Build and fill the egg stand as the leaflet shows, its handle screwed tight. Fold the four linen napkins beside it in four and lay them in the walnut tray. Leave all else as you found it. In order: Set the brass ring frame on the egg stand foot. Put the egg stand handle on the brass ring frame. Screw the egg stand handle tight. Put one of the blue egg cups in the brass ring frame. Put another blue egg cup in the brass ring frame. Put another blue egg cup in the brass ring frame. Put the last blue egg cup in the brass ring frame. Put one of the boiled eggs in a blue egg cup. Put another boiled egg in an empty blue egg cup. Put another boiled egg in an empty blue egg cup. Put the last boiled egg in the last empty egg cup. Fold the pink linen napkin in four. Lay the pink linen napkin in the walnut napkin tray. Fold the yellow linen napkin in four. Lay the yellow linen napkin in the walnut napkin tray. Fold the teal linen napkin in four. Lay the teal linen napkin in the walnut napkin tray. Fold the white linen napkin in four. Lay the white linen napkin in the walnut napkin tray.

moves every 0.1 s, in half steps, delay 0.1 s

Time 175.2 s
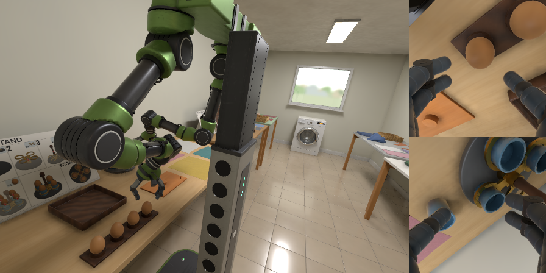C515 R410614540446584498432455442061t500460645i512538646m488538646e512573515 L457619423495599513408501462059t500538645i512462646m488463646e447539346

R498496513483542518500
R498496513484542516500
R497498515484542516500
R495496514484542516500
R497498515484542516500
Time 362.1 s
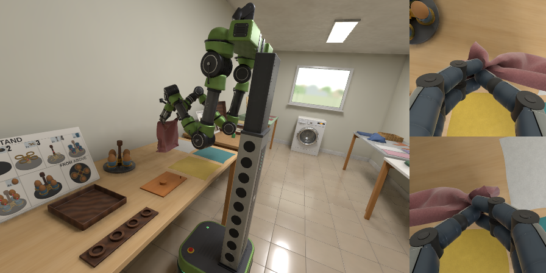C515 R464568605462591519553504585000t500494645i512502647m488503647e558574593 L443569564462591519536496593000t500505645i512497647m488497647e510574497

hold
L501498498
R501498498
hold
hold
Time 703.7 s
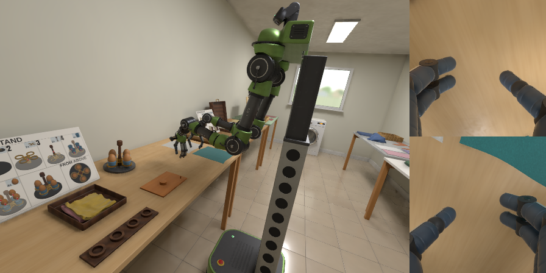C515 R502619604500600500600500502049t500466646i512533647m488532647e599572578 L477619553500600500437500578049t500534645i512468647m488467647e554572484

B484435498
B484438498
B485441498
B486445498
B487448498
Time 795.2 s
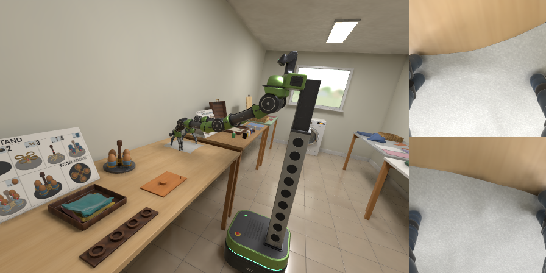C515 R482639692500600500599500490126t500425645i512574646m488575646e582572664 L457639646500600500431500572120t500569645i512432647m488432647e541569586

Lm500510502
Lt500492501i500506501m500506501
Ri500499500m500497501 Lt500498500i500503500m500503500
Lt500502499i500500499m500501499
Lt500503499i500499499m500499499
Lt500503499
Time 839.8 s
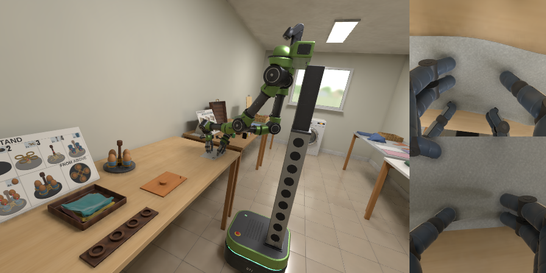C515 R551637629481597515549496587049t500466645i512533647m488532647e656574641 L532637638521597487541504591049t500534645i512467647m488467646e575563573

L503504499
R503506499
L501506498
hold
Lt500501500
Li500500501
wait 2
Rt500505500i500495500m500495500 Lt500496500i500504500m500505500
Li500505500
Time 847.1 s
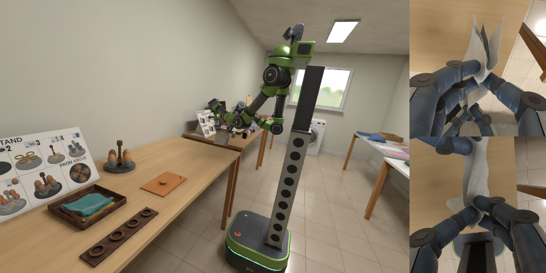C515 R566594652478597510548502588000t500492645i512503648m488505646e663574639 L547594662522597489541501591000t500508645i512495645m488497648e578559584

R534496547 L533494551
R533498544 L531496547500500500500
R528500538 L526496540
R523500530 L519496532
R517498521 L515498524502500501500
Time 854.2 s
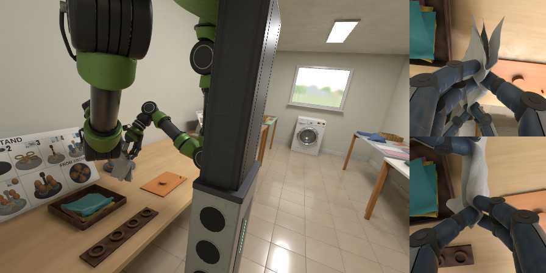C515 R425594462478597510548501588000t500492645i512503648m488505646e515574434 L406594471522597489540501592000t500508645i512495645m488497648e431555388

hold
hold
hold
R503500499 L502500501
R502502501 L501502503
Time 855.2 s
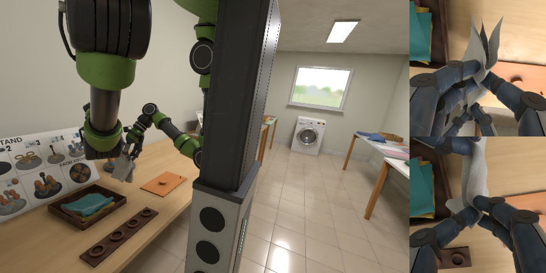C515 R425596464478597510547501588000t500492645i512503648m488505646e516573434 L406597473522597489540501592000t500508645i512495645m488497648e431554389

R505540503 L502540504
R503544495500498500500 L499544497
R499544490 L498542492
R496540481503498499500 L493536481
R495532472 L490530472503498499500
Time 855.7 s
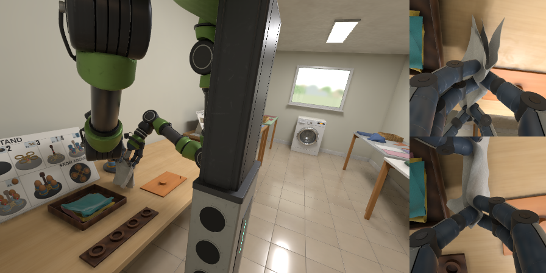C515 R425605465478597510546502589000t500492645i512503648m488505646e518573432 L407605473522597490539501592000t500508645i512495645m488497648e431554388

R492524461504500498500 L487522462504498498500
R490516457504500498500 L487516458506500499500
R488512453504500498500 L487508455
R487508451504500498500 L485504454506500499500
R486504452506500499500 L484500453
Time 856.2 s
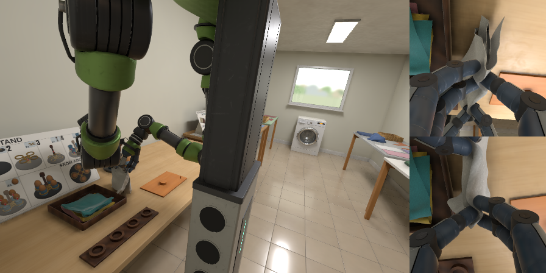C515 R423610457479597512546498589000t500492645i512503648m488505646e520573433 L404610466523597492538498592000t500508645i512495645m488497648e432558382

R486500452506500499500 L484498453507500497500
R484496453507500497500 L482494454507500497500
R484494453507500497500 L482494454507500497500
R482492452507500497500 L480492455507500497500
R484494453507500497500 L480492455507500497500
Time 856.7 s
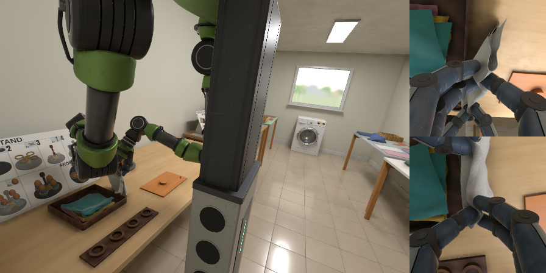C515 R419609448481597517546493589000t500492645i512503648m488505646e520573436 L400610456525597496538494592000t500508645i512495645m488497648e433562375

R482494454507500497500 L480492455507500497500
R482496454507500497500 L481496456508500496500
R482500454507500497500 L481498456508500496500
R484504453508500496500 L481504456509498497500
R482510454509498497500 L481508456509498497500
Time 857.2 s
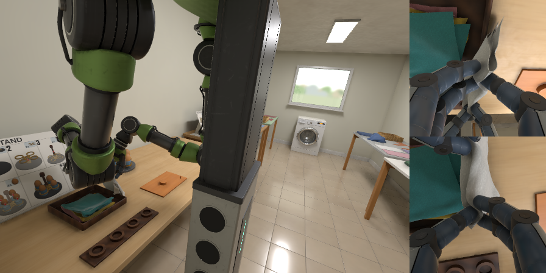C515 R415609439483596522546488588000t500492645i512503648m488505646e517574438 L396609448528596501538487592000t500508645i512495645m488497648e433565369

R484514456509498497500 L483514457509500497500
R486518457509500497500 L483516457509500497500
R486520457508500496500 L484518460509500497500
R485522458508500496500 L484520460509500497500
R485524458508500496500 L482522462509500497500
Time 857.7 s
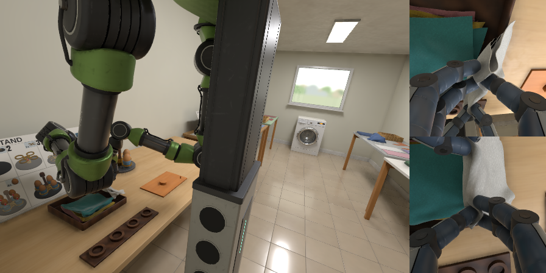C515 R411612431486595528545481587000t500492645i512503648m488505646e512574439 L392612439531595508537480591000t500508645i512495645m488497648e434567362

R485524458509500497500 L482522462509500497500
R485522458509500497500 L482522462511500495500
R486524459511500495500 L485522461511500495500
R486526459511500495500 L485524461511500495500
R487526462511500495500 L486526464511500495500
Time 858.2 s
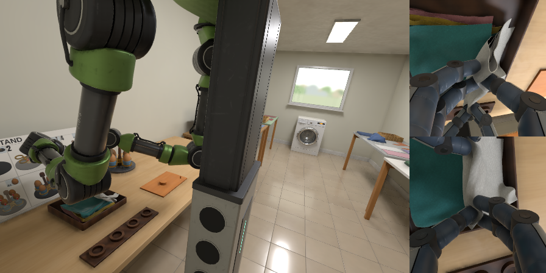C515 R408617423490593535545473585000t500492645i512503648m488505646e505574439 L389617431534593515537473589000t500508645i512495645m488497648e434568358

R487526462511498495500 L486526464512500496500
R487528462511498495500 L485526466512500496500
R487528462511500495500 L486526464512498496500
R489526463509500497500 L486524467509500497500
R489524466509500497500 L487522469509500497500
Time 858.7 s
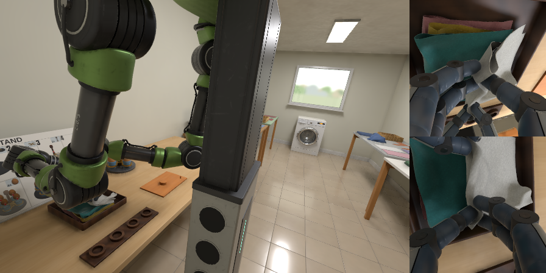C515 R404623416493590542543464583000t500492645i512503648m488505646e498574436 L385623424537590522535464586000t500508645i512495645m488497648e433569354

R490520472508500498500 L488518475507500497500
R494516477507500497500 L492514480507500497500
R497510483 L495510487506500499500
R498508489 L497506491
L498502496503500499500
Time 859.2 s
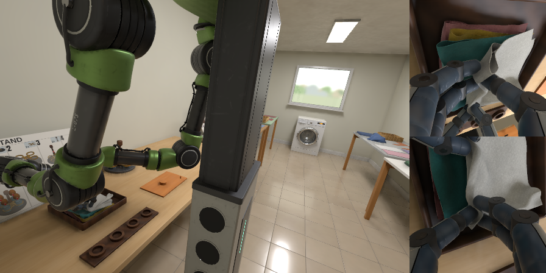C515 R402627411495588547543459581000t500492645i512503648m488505646e492573433 L383627419539588527535459584000t500508645i512495645m488497648e432569353

hold
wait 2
R504498498t500522488i500481490m500484492 L502496501t500480489i500512494m500519490
Rt500509495i500494495m500495497 Lt500492495i500502498m500506495
R504496498t500495499i500509498m500508499 Lt500506500i500491501m500491498
Rt500489500i500514499m500513500 Lt500511501i500487502m500486499
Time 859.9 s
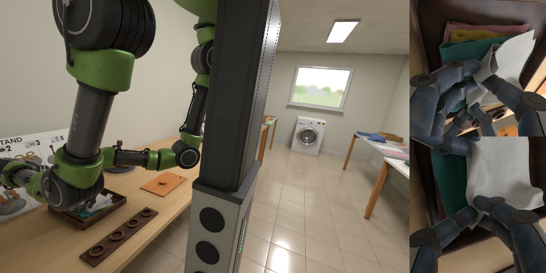C515 R402627410495588547543459581000t500492645i512504648m488505646e492573433 L383628419540588527535458584000t500508645i512495645m488496648e431568352

Rt500487501i500515500m500514501 Lt500513502i500487502m500485500
Rt500491501i500510500m500509501 Lt500508501i500493501m500490501
Rt500497500i500504500m500503500 Lt500503500m500496500
hold
Rt500501500 L501496498t500499500
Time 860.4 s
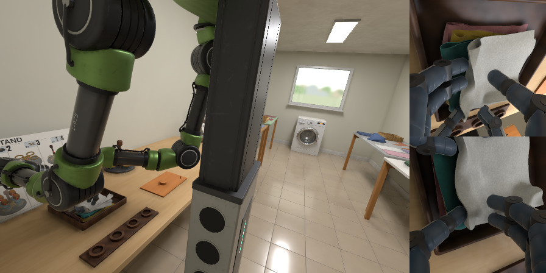C515 R402627410495588547542459581021t500480645i512519646m488518646e492573433 L383627419539588527535458584021t500520645i512482647m488482647e431568353

R501498498 L501496496
R501496496i500499500 L498496492
L498496489
R502494494 L496494485
R501494496 L493492481
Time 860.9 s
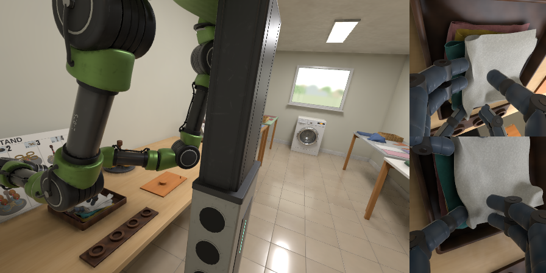C515 R402627410495588547542459581020t500481645i512518646m488518646e492573432 L382627417539588527535458584020t500519645i512482647m488482646e431568352

R501490496 L492490480
R502486497 L493486478
R506480499 L492480480
R508472498 L490472483
R510472499i500501500 L491472489
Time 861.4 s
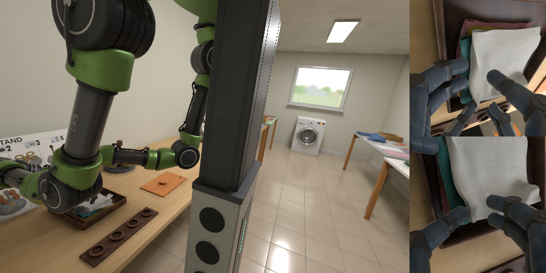C515 R402624409495588547542460581020t500481645i512518646m488518646e491573432 L380624413539588527534458584020t500519645i512482647m488482646e431569351

R508476498 L493478496499500502500
R510480499496502499500t500498500i500502500m500502500 L496484499498500503500t500501500i500499500m500499500
R513476499490504501500 L494484501497500505500
R517466504483508503500t500496500i500504500m500504500 L493478503496500507500t500503500i500497500m500498500
R518456510478512504500 L492470502495502511500i500498500m500498500
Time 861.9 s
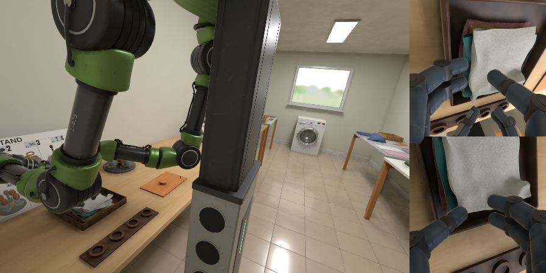C515 R404619408495590544544462582023t500479645i512520646m488520646e493573433 L378620412538589526535460585022t500520645i512481647m488481646e431569351

R517450521477516506500t500496500i500504500m500504500 L493466500492500512500t500504500i500497500m500497500
R512450532478520507500 L494464498492496512500
R510456546483522508500t500497500i500503500m500503500 L497466498491488510500t500503500i500497500m500497500
R506462552486520507500 L498470496489482509500
R506466559487520505500t500498500i500502500m500502500 L501474496487478508500t500502500i500497500m500497500
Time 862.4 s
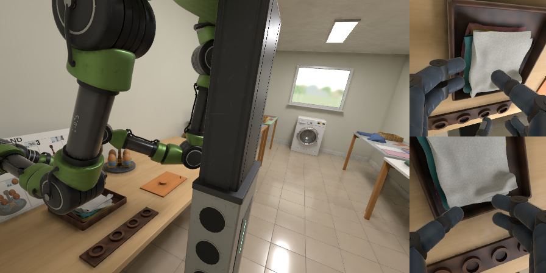C515 R407609414495595530555477580032t500475645i512524646m488524646e498574436 L376613412530593523535467588030t500524645i512477647m488477646e432569351

R505468561489518505500 L502476494486474510500
R506472562489518505500t500498500i500502500m500502500 L501476491486474510500t500502500i500497500m500497500
R506474562489516505500 L501476491487474508500t500502500i500498500
R506476562489516505500t500498500i500502500m500502500 L499476490487474508500t500503500i500498500m500497500
R505476564489518505500 L501476491487474508500m500498500
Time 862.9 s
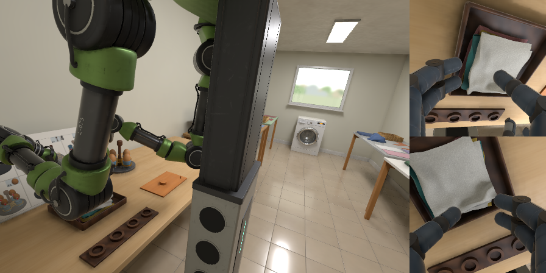C515 R407603426495597522566487574037t500472645i512527646m488527646e503574438 L375608410520596518520478596036t500527646i512474647m488474647e438571349

R505478564489520505500t500498500i500502500m500502500 L501476488486474510500t500503500i500497500m500498500
R505480564489522502500 L501474488486474510500i500498500
R505480564487524501500t500498500i500502500m500502500 L500474486487474508500t500502500i500497500m500498500
R506482567487526498500 L500472486487474508500m500498500
R506482567487526498500t500498500i500502500m500502500 L498472484487474508500t500502500i500497500m500497500
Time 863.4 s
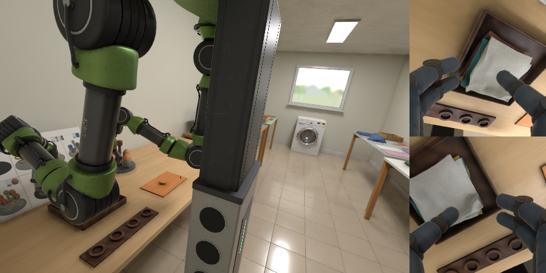C515 R409599440495599514577495563042t500470645i512529646m488529646e505574439 L375603408511599511502489599042t500530646i512471647m488471647e443572347

R504484565488526497500i500502500m500502500 L500472483487474508500
R505486564488526497500t500498500i500503500m500503500 L500472483489474509500t500503500i500498500m500497500
R505488564489526498500t500498500i500502500m500502500 L500474486489476509500t500502500m500498500
R507490558489524498500t500498500i500502500m500502500 L501478488490480508500t500502500i500499500
R505492549491520499500 L502482489491484506500i500499500
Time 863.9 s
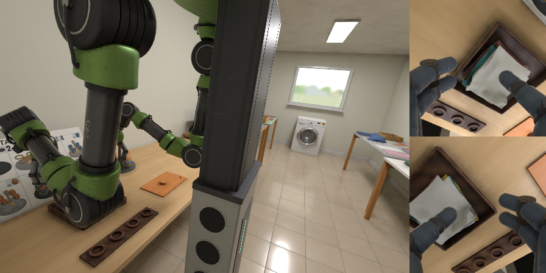C515 R409596454499600505588499548047t500467645i512532646m488532646e503574440 L374598404503600504484497599048t500533646i512468647m488468647e446573346

R504494537494514498500 L501486491493488503500
R502496526496510499500 L502490494496492502500
R503498514 L501494496
L502496497
R503498502500502500500
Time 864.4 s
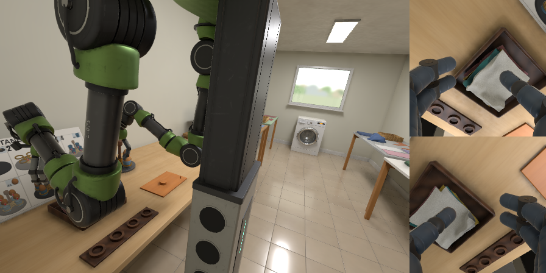C515 R410596460500600500592500540049t500466645i512533646m488533646e501574441 L374596403501600500477500597049t500534645i512468647m488468647e447573346

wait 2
R501500498
Rt500499500i500501500m500501500
R501502496500498500500
R501504488500494500500t500496500i500504500m500504500
R500508478500490500500
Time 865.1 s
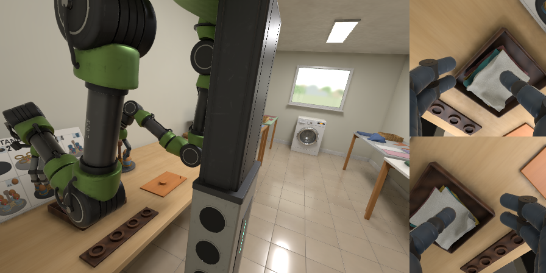C515 R410596460500600500592500539050t500466645i512533646m488533646e501574441 L374596403501600500477500597049t500534645i512468647m488468647e447573346

R501512467500484500500t500496500i500504500m500504500
R502518458500480500500t500495500i500505500m500505500
R502522451500474500500
R501526445500472500500t500493500i500507500m500507500
R499526444500472500500t500496500i500504500m500504500
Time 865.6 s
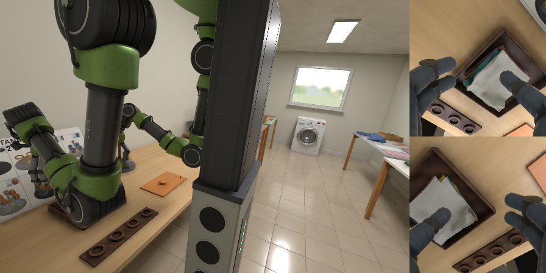C515 R410599454500600500587500550061t500460645i512539646m488539646e503574440 L374596403501600500477500597049t500534645i512468647m488468647e447573346

R501528445500472500500t500492500i500508500m500508500
R501528445500470500500t500497500i500504500m500504500
R501530445499468502500t500491500i500509500m500509500
R500530447499468502500t500497500i500504500m500504500
R499532448497468501500t500492500i500508500m500508500
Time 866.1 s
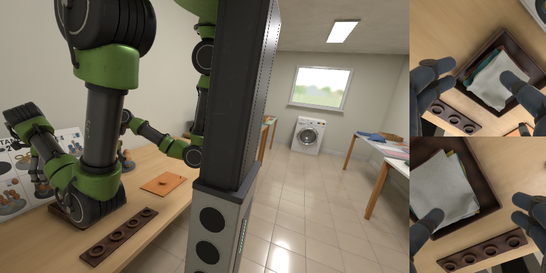C515 R409605442500600501574499567077t500452645i512547647m488547646e504574440 L374596403501600500477500597049t500534645i512468647m488468647e447573346

R499532448498470499500
R499532448500474500500
R499532448500476500500
R499532448500478500500
R497534450500478500500
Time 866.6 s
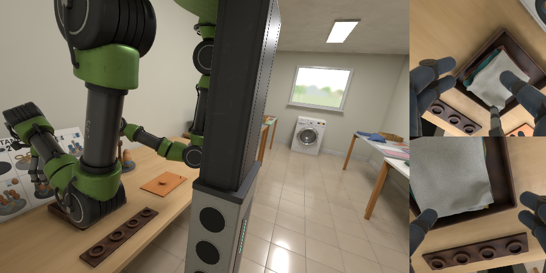C515 R408612431500600501558499581093t500444645i512554647m488554647e503574439 L374596403501600500477500597049t500534645i512468647m488468647e447573346

R498538453500476500500
R497540457499476502500
R499542473499480502500
R500542486
R502534497500494500500
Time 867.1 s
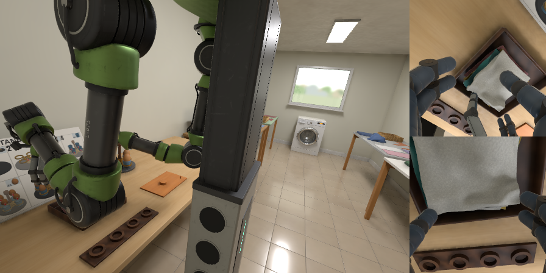C515 R407620422500600501544499590093t500444645i512554647m488554647e501574439 L374596403501600500477500597049t500534645i512468647m488468647e447573346

R503524499
R503520499
R503522499
R503526499
R502526501
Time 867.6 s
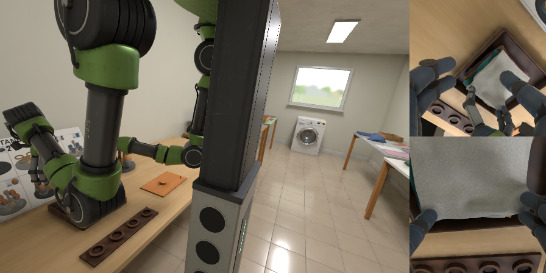C515 R408626421501600501541499591093t500444645i512554647m488554647e501574439 L374596403501600500477500597049t500534645i512468647m488468647e447573346

R502526501
R502524501
R503520499
R503516499
R503510499
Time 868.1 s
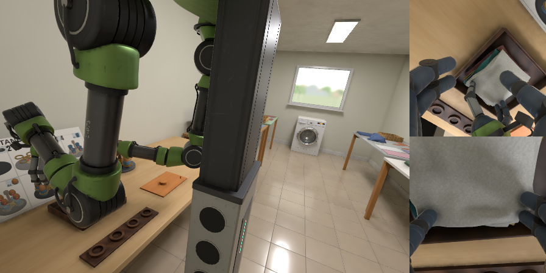C515 R408632421500600501541499591093t500444645i512554647m488554647e501574439 L374596403501600500477500597049t500534645i512468647m488468647e447573346

R501508498
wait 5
Rt500499500
hold
hold
R502502501
R502504501
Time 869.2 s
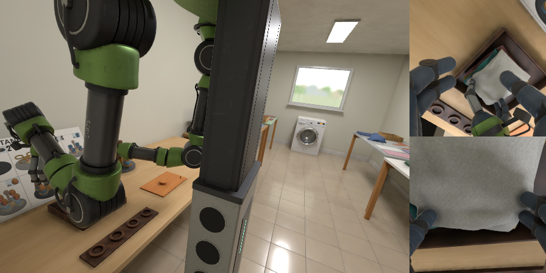C515 R408634421500600501541499591093t500444645i512554647m488554647e501574439 L374596403501600500477500597049t500534645i512468647m488468647e447573346

R502506501
hold
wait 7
R503498499
R503496499
R501490498
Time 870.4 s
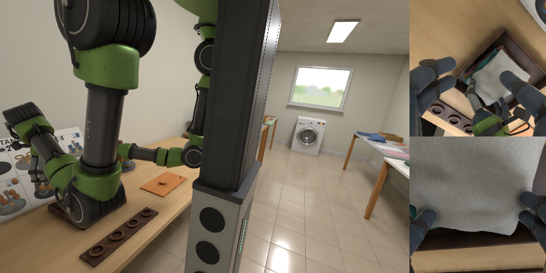C515 R408634421500600501541499591094t500444645i512554647m488554647e501574439 L374596403501600500477500597049t500534645i512468647m488468647e447573346

R501486498
R501480498
R503476499
R503476499
R502474501
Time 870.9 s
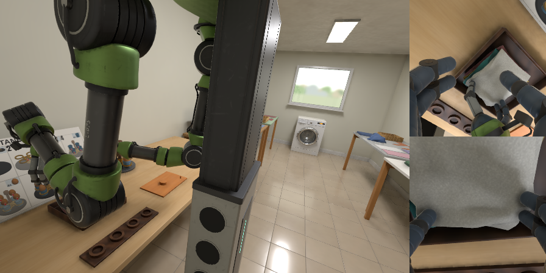C515 R408632421500600501541499591094t500444645i512554647m488554647e501574439 L374596403501600500477500597049t500534645i512468647m488468647e447573346

R502466501
R500454500500502500500
R502446504500508500500
R504444508500514500500
R509446518500520500500
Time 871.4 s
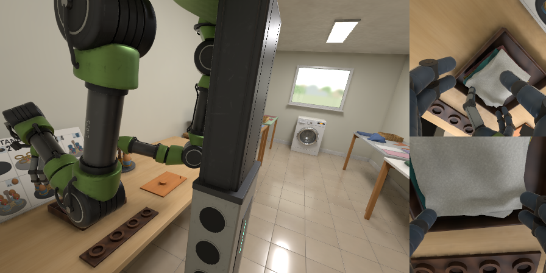C515 R407624421500600501542499591094t500443645i512554647m488554647e501574439 L374596403501600500477500597049t500534645i512468647m488468647e447573346

R513450528500524500500
R516454537500524500500
R519458544500524500500
R519462547500522500500
R519462547500520500500
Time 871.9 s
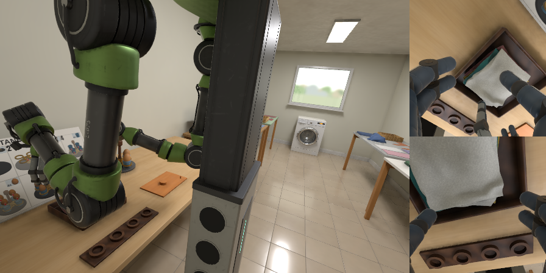C515 R410613427500600500556500583094t500443645i512554647m488554647e505574439 L374596403501600500477500597049t500534645i512468647m488468647e447573346

R519464547500520500500
R519464547500520500500
R519466547500522500500
R518464548500522500500
R518464548501520498500
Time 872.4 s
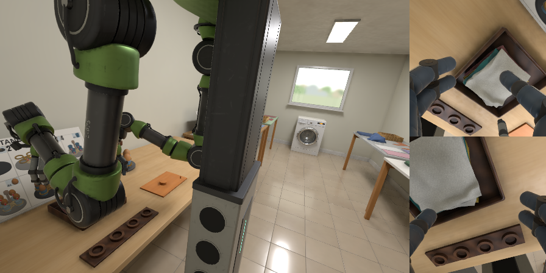C515 R414606437500600500568500573094t500443645i512554647m488554647e508574439 L374596403501600500477500597049t500534645i512468647m488468647e447573346

R518464548501518498500
R515466549501518498500
R515466549502518501500
R514468551502518501500
R514468551502518501500
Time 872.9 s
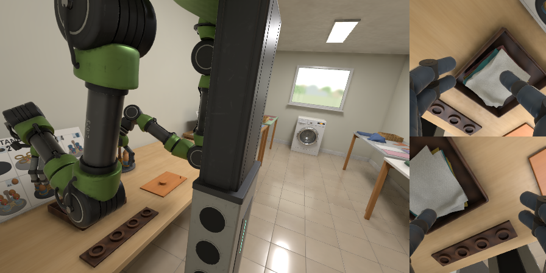C515 R417599448500600500578500562094t500443645i512554647m488554647e508574438 L374596403501600500477500597049t500534645i512468647m488468647e447573346

R511470551501518498500
R511472548501518498500
R508478539500514500500
R505486528500510500500
hold
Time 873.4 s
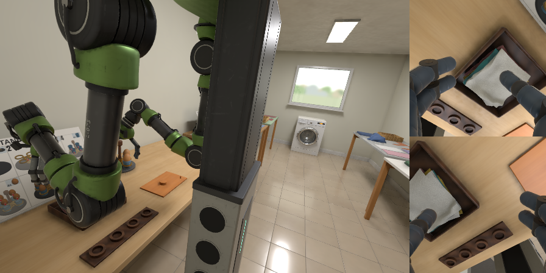C515 R419593458500600500585500552094t500443645i512554647m488554647e507574439 L374596403501600500477500597049t500534645i512468647m488468647e447573346

R504496505
hold
hold
hold
hold
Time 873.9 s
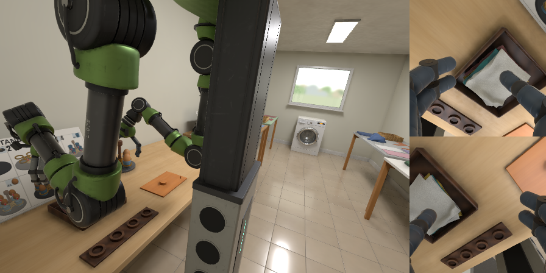C515 R420592460500600500587500550094t500443645i512554647m488554647e506574439 L374596403501600500477500597049t500534645i512468647m488468647e447573346

hold
hold
hold
hold
hold
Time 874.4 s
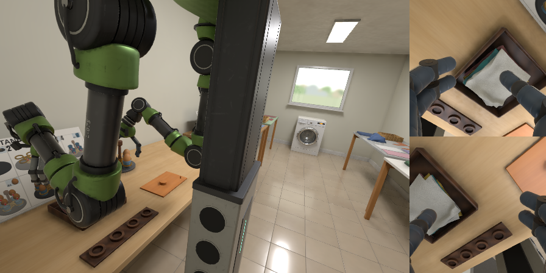C515 R420592460500600500587500550094t500443645i512554647m488554647e506574439 L374596403501600500477500597049t500534645i512468647m488468647e447573346

done
